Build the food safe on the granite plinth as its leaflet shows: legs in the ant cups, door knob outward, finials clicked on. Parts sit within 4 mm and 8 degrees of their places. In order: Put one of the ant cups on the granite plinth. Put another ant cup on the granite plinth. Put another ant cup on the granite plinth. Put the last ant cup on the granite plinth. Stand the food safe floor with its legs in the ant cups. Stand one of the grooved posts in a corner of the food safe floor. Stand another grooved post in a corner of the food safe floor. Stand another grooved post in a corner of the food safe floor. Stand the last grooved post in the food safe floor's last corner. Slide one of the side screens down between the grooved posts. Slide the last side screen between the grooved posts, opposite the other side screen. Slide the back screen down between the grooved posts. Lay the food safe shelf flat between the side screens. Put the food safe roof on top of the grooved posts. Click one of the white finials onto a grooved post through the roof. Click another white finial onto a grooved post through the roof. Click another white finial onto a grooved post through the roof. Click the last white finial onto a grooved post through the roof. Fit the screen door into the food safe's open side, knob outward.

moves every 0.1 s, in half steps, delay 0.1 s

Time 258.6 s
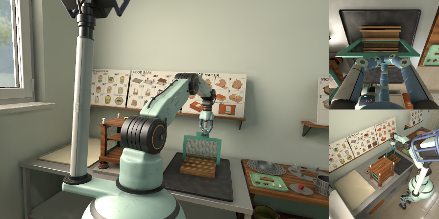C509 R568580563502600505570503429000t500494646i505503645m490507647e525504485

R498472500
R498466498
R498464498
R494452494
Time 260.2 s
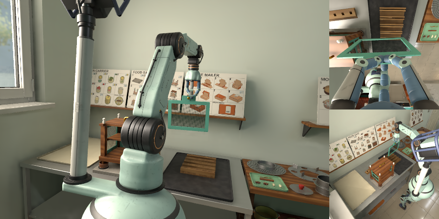C509 R536515536502600504571502429000t500494645i506502645m490507647e501465454

R426418459
R409436466
R397458471498498502500
R387476479
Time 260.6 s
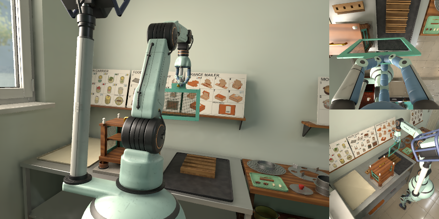C509 R517501527502600503571501430000t500494645i506502645m490507647e493459444

R385488485498500502500
R380494487496500502500
R382496487
R380496487
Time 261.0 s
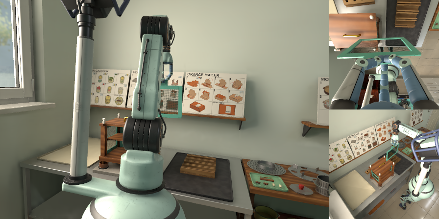C509 R491499523502600501571500430000t500494645i506502645m490507647e487457439

R381496485
R379496484498498502500
R380496487
R392498489
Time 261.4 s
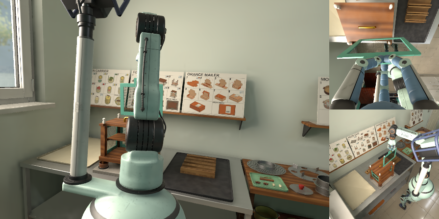C509 R465498520502600501572499430000t500494645i506502645m490507647e482457438

R408502490
R444514495
R476524499
R496518500
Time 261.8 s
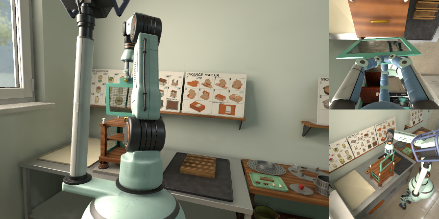C509 R452501518501600500572499430000t500494645i506502645m490507647e480457439

R500506500
R500500500500500502500
hold
hold
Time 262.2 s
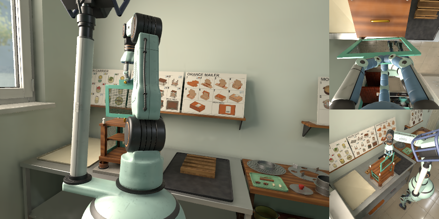C509 R452502518500600500572500430000t500494645i506502645m490507647e480457438

R500500500
R500504502496506502500
R498508504494510506500
R500512506496506504500
R500512502498502502500
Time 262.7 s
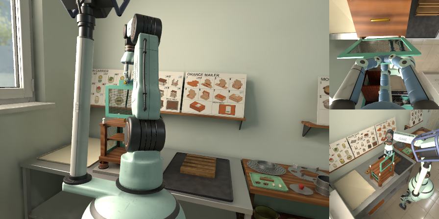C509 R451503519498600497569500427000t500494645i506502645m490507647e480457440

R500510500
R500510498
R500510500
R500510500
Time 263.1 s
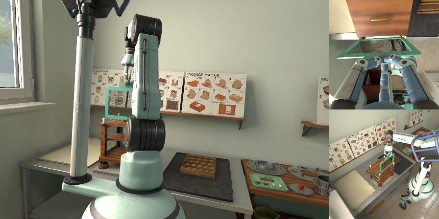C509 R451506519497600497568499427000t500494645i506502645m490507647e480457440

R500512500
R500512500
R500510500
R500510500
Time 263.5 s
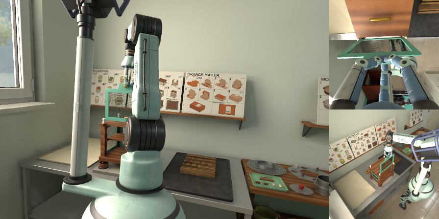C509 R451508519498600497568499427000t500494645i506502645m490507647e480457440

R500510500
R500512500
R500512500
R500510500
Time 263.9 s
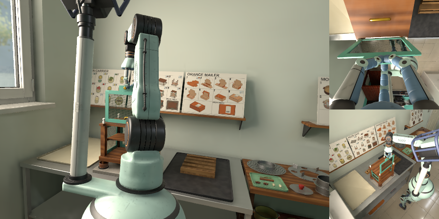C509 R451511519498600497568499427000t500494645i506502645m490507647e480457439

R500510500
R500510500
R500510500
R500512500
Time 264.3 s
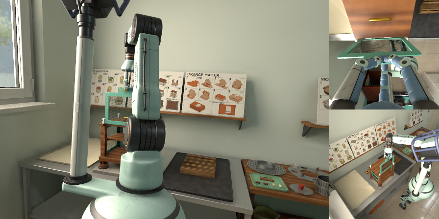C509 R451513519498600497568499427000t500494645i506502645m490507647e480457439

R500512500
R500510500
R500510498
R500510500
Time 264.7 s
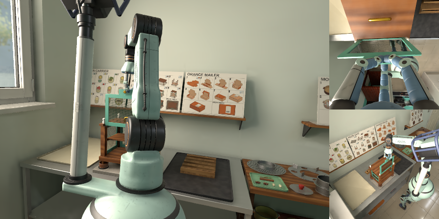C509 R451516519498600497568499427000t500494645i506502645m490507647e480457439

R500510500
R500510500
hold
hold
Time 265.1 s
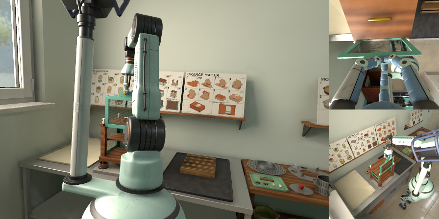C509 R451518519498600497568499427000t500494645i506502645m490507647e480457439

R500504500
R500526500
R500552500
R500570500
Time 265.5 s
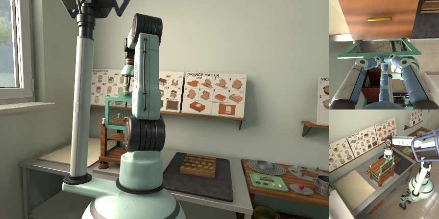C509 R451522519498600497568499427000t500494645i506502645m490507647e480457439

R502582498
R502584498
R500584500500500498500
R500584500
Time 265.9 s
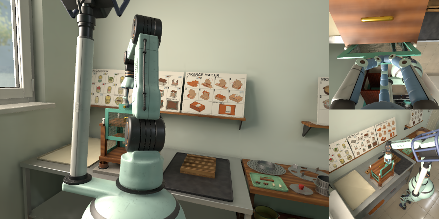C509 R452540519498600496568499427000t500494645i506502645m490507647e479458442

R500580500
R500566498
R500550498
R500536498
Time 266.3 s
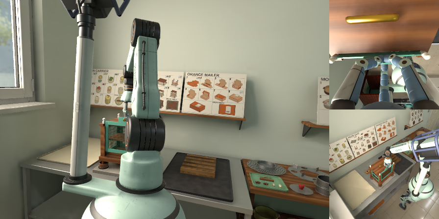C509 R451556519499600496568498427000t500494645i506502645m490507647e478460447

R500524500
R500512500
hold
hold
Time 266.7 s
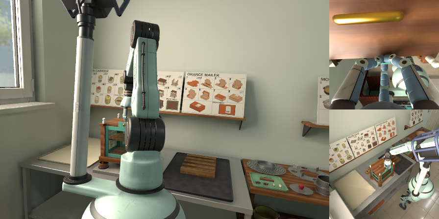C509 R451561519498600497568499427000t500494645i506502645m490507647e478460448

R500500500t500514491i481490486m520487486
Rt500505497i493496496m507495496
Rt500499500i501500500m499500500
Rt500497500i503502500m497502500
Rt500495500i504503500m496502500
Rt500492500i507505500m494503499
Ri507505501
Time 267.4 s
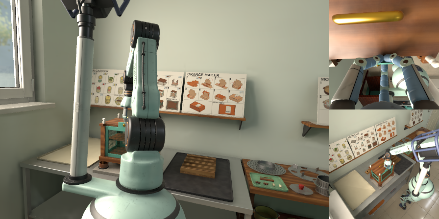C509 R451561519498600497568499427009t500489646i509504646m486509647e478460448

Rt500493501m499500500
Rt500495501
Rt500496501i502502501
R500498500t500495501i504503501m499500500
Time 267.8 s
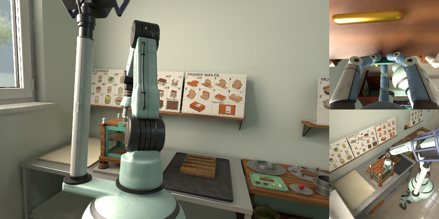C509 R451561519498600497568499427019t500482646i515508646m484510647e478460448

R500476500t500495501i504503501
R500452500t500498500i503502500
R498430494t500501500i501500500
R495420484t500496500i505503500m495503500
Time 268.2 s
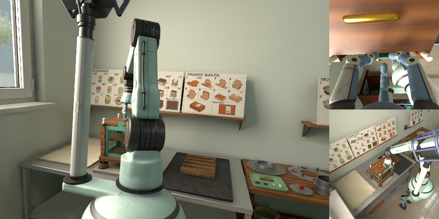C509 R451551518498600497568499427026t500478647i518510647m483510647e479459444

R489424467t500494500i506504500m493504500
R488438455
R488454459
R491468470
